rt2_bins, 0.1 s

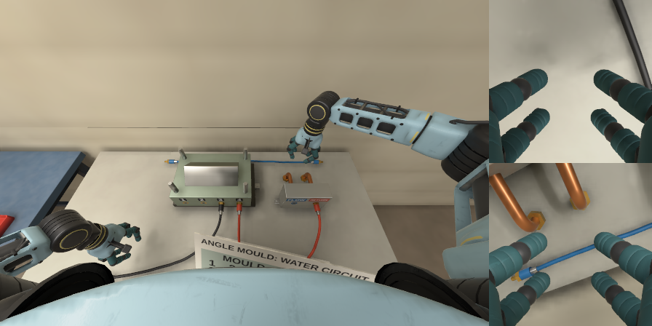R 506 -217 1017, 0 0 -100, 41 91 0, 35, tips 19 -25 131, 19 26 131, -19 26 131, -19 -26 131. L 201 383 933, 0 -1 -100, -95 31 0, 34, tips 18 25 131, 19 -25 131, -19 -26 131, -19 26 131. Base. Head 0 56. Camera 124 1 1527, 56 0 -83, 0 -100 0

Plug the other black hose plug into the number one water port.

0 128 128 128 128 128 128 174 128 128 128 128 128 128 128 128 128 128 128 128 116 137 125 128 128 143 176 128 128 128 128 128 128 128 128 128 128 128 128 128 128 128 128 128
